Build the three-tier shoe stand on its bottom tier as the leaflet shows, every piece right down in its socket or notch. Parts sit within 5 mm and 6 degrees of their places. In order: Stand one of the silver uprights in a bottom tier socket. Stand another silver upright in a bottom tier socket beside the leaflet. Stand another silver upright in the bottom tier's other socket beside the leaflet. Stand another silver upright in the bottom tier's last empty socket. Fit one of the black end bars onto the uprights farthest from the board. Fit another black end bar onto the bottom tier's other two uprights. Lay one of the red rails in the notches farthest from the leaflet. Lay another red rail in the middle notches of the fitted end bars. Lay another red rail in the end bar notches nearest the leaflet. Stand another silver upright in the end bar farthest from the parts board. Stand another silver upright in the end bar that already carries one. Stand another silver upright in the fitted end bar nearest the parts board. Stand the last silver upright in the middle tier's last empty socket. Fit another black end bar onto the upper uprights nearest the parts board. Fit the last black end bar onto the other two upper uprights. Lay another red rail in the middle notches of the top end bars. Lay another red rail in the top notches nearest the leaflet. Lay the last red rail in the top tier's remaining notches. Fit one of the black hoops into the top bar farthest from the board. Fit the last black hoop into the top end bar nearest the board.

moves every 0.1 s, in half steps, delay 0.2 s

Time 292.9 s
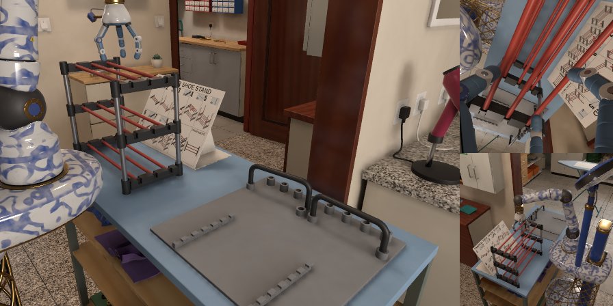C523 R417539539505600497573499568092t500442647i545526647m456525647e393473463

R606500459497500499500t500508500i490494500m511494500
R606506459t500510500i489494500m511494500
R604510458t500512500i490494500m505497500
R605512455t500512500i495497500m505497500
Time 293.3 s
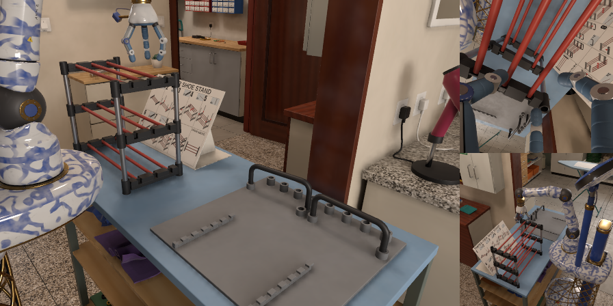C523 R439538530505600496573499568067t500452647i534519647m468518647e397474462

R603518456t500512500i496498500
R601524456t500502499i497498499m504498499
R601532454t500509497i486492495m514492495
R598536453t500504500i499500500m501500500
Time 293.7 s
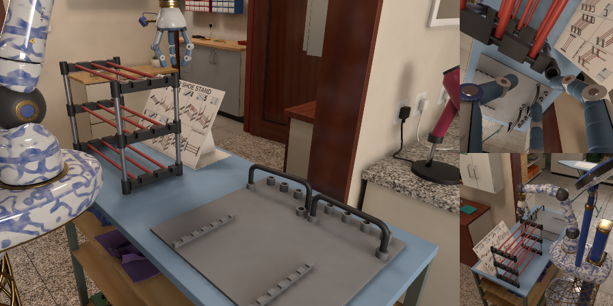C523 R461541522505600496573499568045t500466647i525514647m475514647e404476464

R594542454503498497500t500503501
R592546455505496496500t500501501
R588552455508496493500
R588558455510494492500
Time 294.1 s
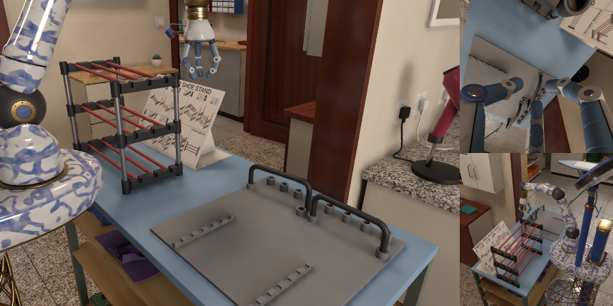C523 R482549513505600497573499569034t500472646i520512646m480512646e414480466

R584564456512492492500t500501500i501500500m499500500
R581568459512492492500
R575572459512492492500
R573574462514490491500
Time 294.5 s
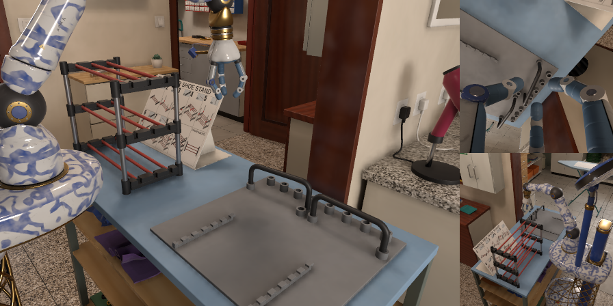C523 R501561504509600504570491571038t500473646i523514646m477514647e424484465

R573580462514490491500
R572582462514492491500
R566586464514492491500
R565586467513490489500
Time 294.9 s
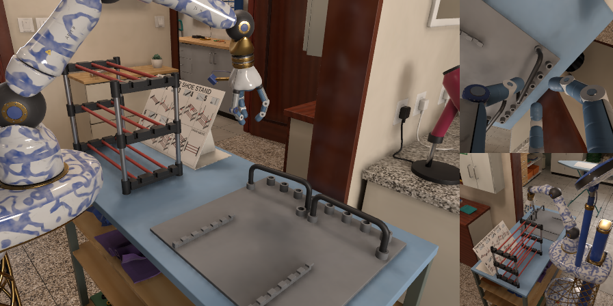C523 R517576496513598513564482574038t500473646i523513646m477513647e436491462

R562588470513492489500
R559586475512492492500
R545570484509496495500
R529554492505498496500
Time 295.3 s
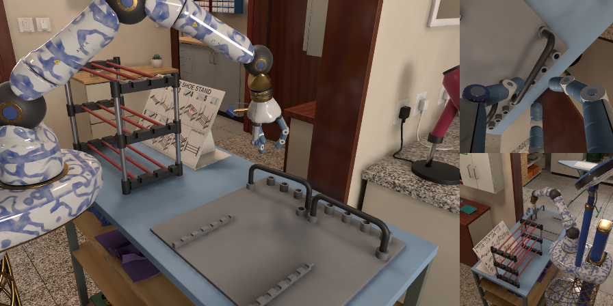C523 R531594489517596523559471576038t500473646i523513646m477513647e448501456

R513528500
hold
hold
hold
